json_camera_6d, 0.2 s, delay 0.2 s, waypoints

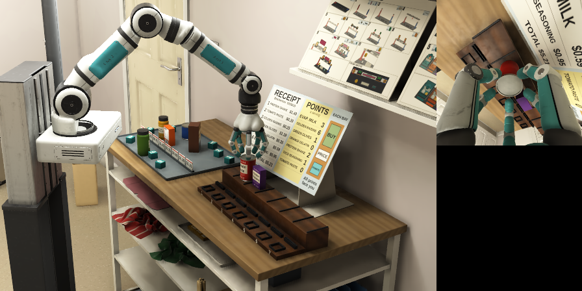R 106 25 2256, -1 94 33, 56 28 -78, 56, tips 0 -35 146, 34 -11 146, 21 30 146, -21 29 146, -33 -11 146. Base. Camera 1003, 0 -93 -36
{"arm": {"position": [0.106, 0.025, 2.256], "rotation": [0.830, -0.179, 0.528, 0.558, 0.281, -0.781], "gripper": 0.056, "thumb": [0.000, -0.035, 0.146], "index": [0.034, -0.011, 0.146], "middle": [0.021, 0.030, 0.146], "ring": [-0.021, 0.029, 0.146], "little": [-0.033, -0.011, 0.146]}, "base": [0.000, 0.000, 0.000]}

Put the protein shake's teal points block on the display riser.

{"arm": {"position": [0.093, -0.047, 2.275], "rotation": [0.672, -0.239, 0.701, 0.741, 0.229, -0.631], "gripper": 0.058, "thumb": [0.000, -0.036, 0.146], "index": [0.035, -0.011, 0.146], "middle": [0.021, 0.030, 0.146], "ring": [-0.022, 0.030, 0.146], "little": [-0.035, -0.011, 0.146]}, "base": [0.000, 0.000, 0.000]}
